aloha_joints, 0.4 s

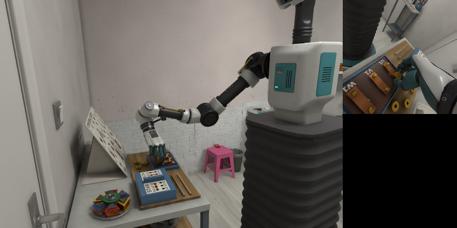R joints 34 23 70 59 -111 -93, 480 -315 61, 0 0 -100, -13 99 0, 20, tips 16 30 125, 24 65 126, 6 63 126, -10 40 66, -21 39 60. Torso joints 442. Base. Camera 832 555 493, -43 -88 -23, -90 44 -3
[0.600, 0.409, 1.222, 1.025, -1.944, -1.620, 0.21, 0.016, 0.030, 0.125, 0.024, 0.065, 0.126, 0.006, 0.063, 0.126, -0.010, 0.040, 0.066, -0.021, 0.039, 0.060, 0.442, 0.000, 0.000, 0.000]

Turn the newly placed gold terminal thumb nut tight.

[0.556, 0.430, 1.286, 1.058, -1.888, -1.513, 0.03, 0.015, 0.039, 0.122, 0.023, 0.063, 0.124, 0.006, 0.060, 0.124, -0.010, 0.040, 0.061, -0.020, 0.040, 0.055, 0.442, 0.000, 0.000, 0.000]
